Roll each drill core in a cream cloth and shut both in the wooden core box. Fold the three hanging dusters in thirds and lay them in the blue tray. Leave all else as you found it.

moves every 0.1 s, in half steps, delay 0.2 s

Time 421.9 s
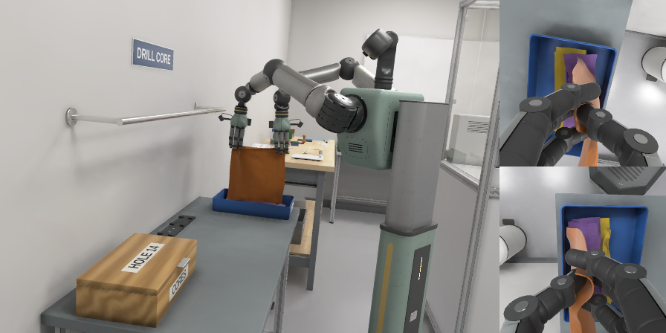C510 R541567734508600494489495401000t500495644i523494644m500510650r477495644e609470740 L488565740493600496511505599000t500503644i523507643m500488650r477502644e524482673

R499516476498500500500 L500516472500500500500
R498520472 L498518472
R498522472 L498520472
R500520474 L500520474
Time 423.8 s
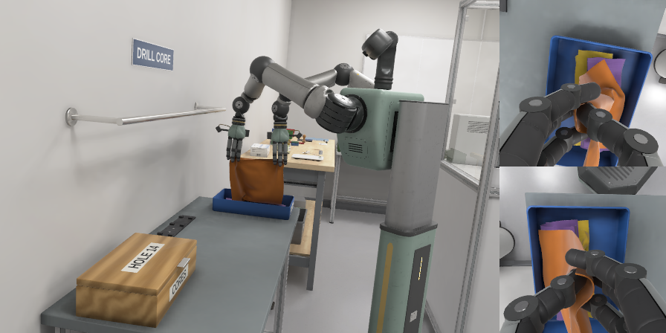C510 R539578720508599492488493401000t500495644i523494644m500510650r477495644e604477740 L487576726492600494511507599000t500503644i523507643m500488650r477502644e511482660

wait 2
R506494500 L500492502
R508488504 L500486506
R505482508 L502478508
R505478510 L503472510498500500500
R505476512 L503470512498500498500
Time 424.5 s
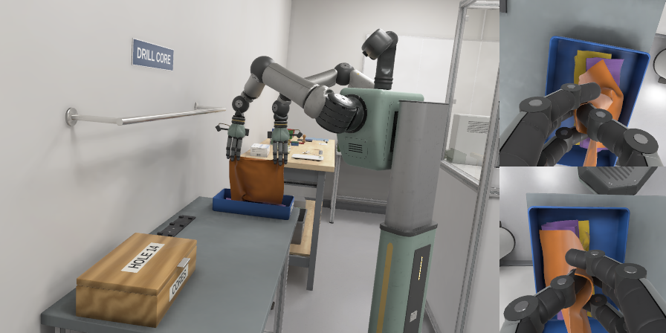C510 R539577721508599492488493401000t500495644i523494644m500510650r477495644e604476740 L486575727493600494511507599000t500503644i523507643m500488650r477502644e512481661

R505476514 L503472514500500498500
R505478514 L505474514
R505480512 L505478512
R505486508 L503484508
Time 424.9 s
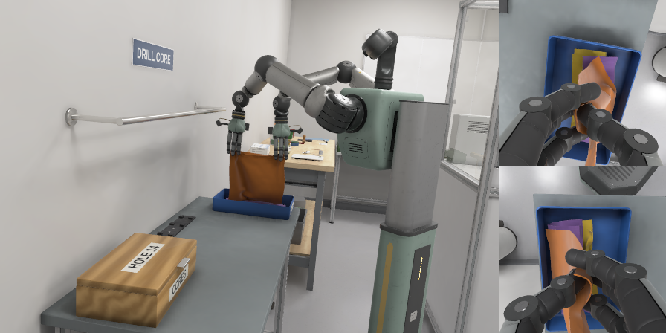C510 R540572724507599492488493401000t500495644i523494644m500510650r477495644e606474740 L486569730494600494511507599000t500503644i523507643m500488650r477502644e516480665

R504490506 L502490504
R502494502502500500500 L502494502
hold
hold
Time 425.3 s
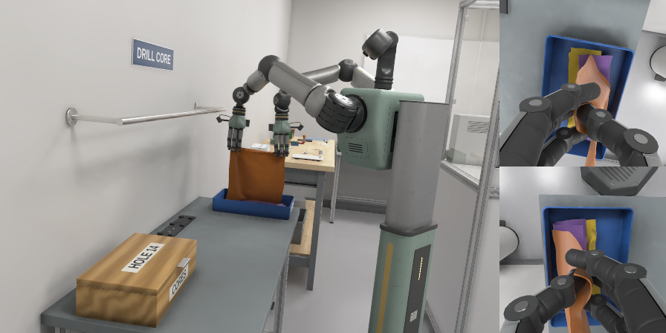C510 R540569726508599492488493401000t500495644i523494644m500510650r477495644e607472740 L487565733494600494511507599000t500503644i523507643m500488650r477502644e519480667

hold
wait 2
R504496506502502500500 L506498504502500500500
R503492514502504498500 L507498512504502498500
R505488520504504498500 L508496525506504498500
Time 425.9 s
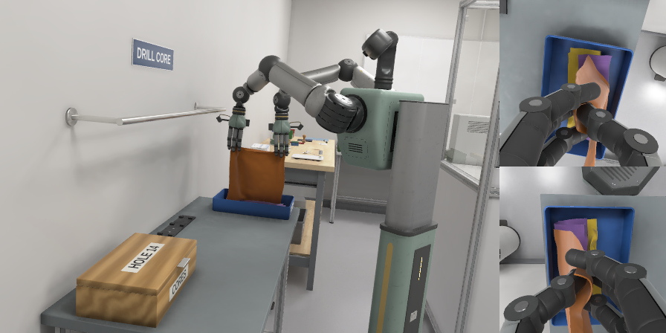C510 R540569726508599492488493401000t500495644i523494644m500510650r477495644e607472740 L487565733494600494511507599000t500503644i523507643m500488650r477502644e519480667

R507486524504506500500 L508494535506506500500
R506486528506506500500 L510490539506508502500
R508486531508506498500 L509484543508508502500
R506486528510508499500 L509484543510508503500
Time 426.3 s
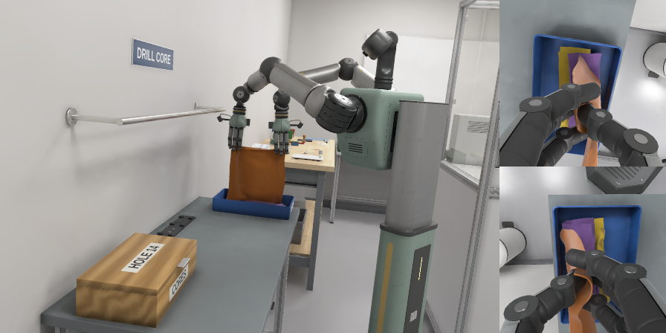C510 R540567731508600495485496401000t500495644i523494644m500510650r477495644e608471739 L487565738494600497514503599000t500503644i523507643m500488650r477502644e521481670

R504488526510508499500e493490486 L508488539512508503500
R505492520510508499500 L508494535512510503500
R503494514508508498500 L508498531510510503500
R501498510506508498500 L506502526508510500500
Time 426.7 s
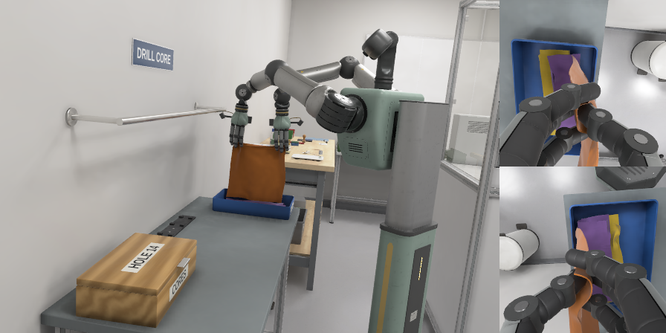C510 R541564738509600501480503402000t500495644i523494644m500510650r477495644e608468738 L489562749493600504520497598000t500503644i523507643m500488650r477502644e525483674

R502498508506508498500 L505504520506508500500
R502500504504506498500 L505510510504506500500
R502500498 L504514502
R502502494500502500500 L502514496
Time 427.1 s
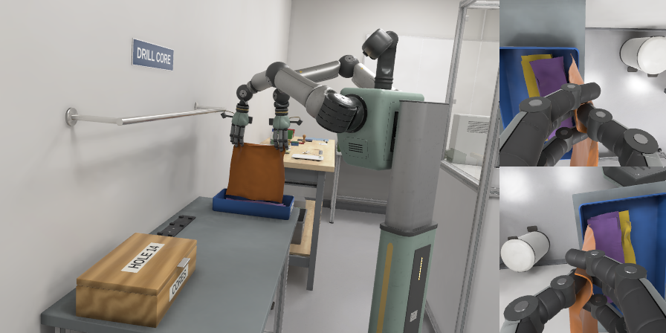C510 R541564741510599505474508404000t500495644i523494644m500510650r477495644e607468736 L490563755492599510527492596000t500503644i523507643m500488650r477502644e527485676

R502502492 L502512492e498520506
R503502490498498502500 L501510484498498500500e496518504
R501502486496496502500 L499508476496496502500e492512500
R501504482496494502500 L498504470496494500500
